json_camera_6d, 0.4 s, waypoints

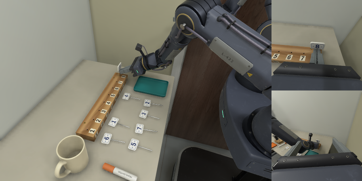R 206 -304 773, -96 24 -10, -24 -65 72, 110. L -68 -98 855, -85 21 49, 27 -62 74, 1. Camera 553, 3 -75 -66
{"right": {"position": [0.206, -0.304, 0.773], "rotation": [-0.108, -0.719, -0.686, -0.241, -0.651, 0.720], "gripper": 0.110}, "left": {"position": [-0.068, -0.098, 0.855], "rotation": [-0.457, -0.755, -0.470, 0.268, -0.621, 0.737], "gripper": 0.001}}

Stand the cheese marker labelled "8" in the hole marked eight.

{"right": {"position": [0.206, -0.304, 0.773], "rotation": [-0.107, -0.719, -0.687, -0.241, -0.652, 0.719], "gripper": 0.110}, "left": {"position": [-0.068, -0.094, 0.859], "rotation": [-0.456, -0.756, -0.470, 0.268, -0.620, 0.737], "gripper": 0.000}}
